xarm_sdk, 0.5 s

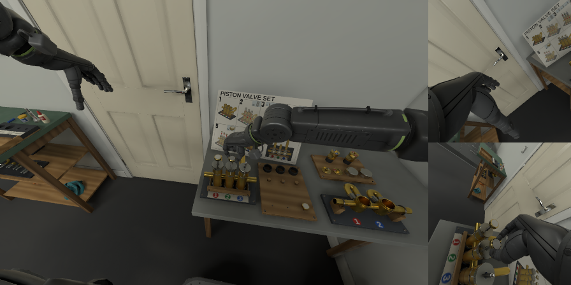R 474 5 182, 0 0 -100, 49 87 0, 11, tips 13 23 104, 13 55 105, 6 38 52, -9 35 47, -18 35 43. L 446 369 386, 0 0 -100, -100 0 0, 81, tips 13 10 103, 18 -89 104, 3 -90 105, -11 -90 102, -24 -88 86. Base. Camera 135 14 562, 72 11 -68, 15 -99 0
right.set_servo_cartesian([474.1, 4.8, 181.6, -179.8, -0.1, 150.4])
right.set_gripper_position(111)
right.move_thumb(13.0, 23.3, 104.1)
right.move_index(12.6, 54.8, 105.0)
right.move_middle(5.8, 38.2, 52.2)
right.move_ring(-8.7, 35.1, 47.1)
right.move_little(-18.3, 34.8, 43.0)
left.set_servo_cartesian([445.5, 369.0, 385.5, 179.9, -0.1, -90.0])
left.set_gripper_position(850)
left.move_thumb(12.6, 10.4, 103.3)
left.move_index(17.7, -89.1, 104.2)
left.move_middle(3.4, -89.6, 105.2)
left.move_ring(-10.5, -90.1, 102.1)
left.move_little(-23.6, -87.9, 85.7)
base.move(0.0, 0.0, 0.0)

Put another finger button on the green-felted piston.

right.set_servo_cartesian([473.6, 5.1, 180.2, -179.7, 0.0, 93.9])
right.set_gripper_position(0)
right.move_thumb(13.9, 33.6, 101.5)
right.move_index(14.3, 43.7, 102.0)
right.move_ring(-8.9, 35.2, 47.0)
right.move_little(-17.9, 34.8, 42.8)
left.set_servo_cartesian([445.5, 368.8, 385.6, 180.0, -0.1, -90.0])
